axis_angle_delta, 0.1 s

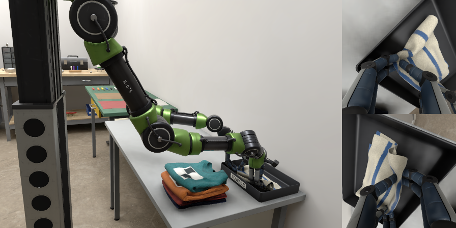R 713 -133 837, 25 9 -96, -75 -61 -25, 1, tips 0 -9 143, 12 9 145, -12 9 145. L 679 -10 836, 26 -2 -97, 79 -57 22, 0, tips 0 8 144, 12 -9 146, -12 -9 145. Base. Camera 130 -988 1372, 22 94 -27, 98 -21 5

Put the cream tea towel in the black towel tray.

right position: -0.5 -0.2 0.5; rotation: -0.27 0.89 -0.36 2.7; gripper: 0.0; thumb: 0.0 0.7 -0.3; index: 0.0 -0.6 -0.2; middle: 0.0 -0.7 -0.2
left position: -0.3 -0.1 0.4; rotation: -0.21 0.92 -0.33 2.2; thumb: 0.0 -0.8 -0.3; index: 0.0 0.8 -0.3; middle: 0.0 0.7 -0.3
base: 0.0 0.0 0.0
